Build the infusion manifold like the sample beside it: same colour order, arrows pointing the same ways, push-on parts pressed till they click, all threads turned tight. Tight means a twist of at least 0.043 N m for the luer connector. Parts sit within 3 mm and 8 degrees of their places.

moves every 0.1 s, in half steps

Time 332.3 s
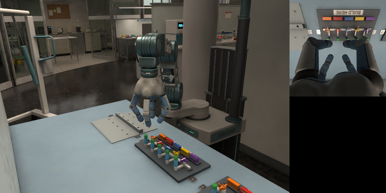C519 R502584437500600500479500402051t500465657i534500658m500535657r466500657e521534507

R533500438
R522506456
R513508473
R505508488
R501508498
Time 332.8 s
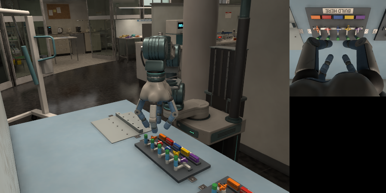C519 R506586429500600500479500402051t500465657i534500658m500535657r466500657e524537497

hold
Re494506500
hold
hold
hold
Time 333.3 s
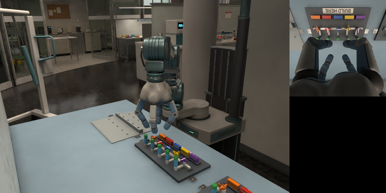C519 R506586429500600500479500402051t500465657i534500658m500535657r466500657e523538497

hold
hold
hold
hold
hold
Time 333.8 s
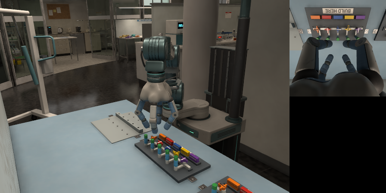C519 R507586429500600500479500402051t500465657i534500658m500535657r466500657e523538497

hold
hold
hold
hold
hold
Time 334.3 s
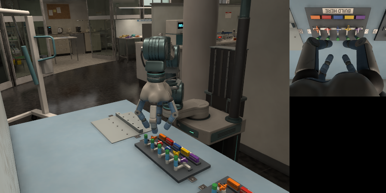C519 R507586429500600500479500402051t500465657i534500658m500535657r466500657e523538497

done
